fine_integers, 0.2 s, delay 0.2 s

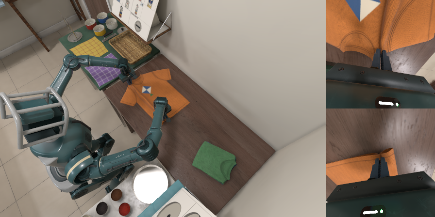R 554 -194 44, 0 1 -100, -100 5 0, 3. L 567 191 44, 0 0 -100, -100 3 0, 5. Base. Camera 246 -623 1143, 28 39 -88, 74 -67 -5
55357,-19383,4406,-21624,22709,81,333,56708,19115,4431,-21815,22561,10,462,0,0,0

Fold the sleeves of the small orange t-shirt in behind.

54862,-19353,7329,-21807,22702,122,0,56265,19208,7334,-21854,22594,142,671,-21,12,1
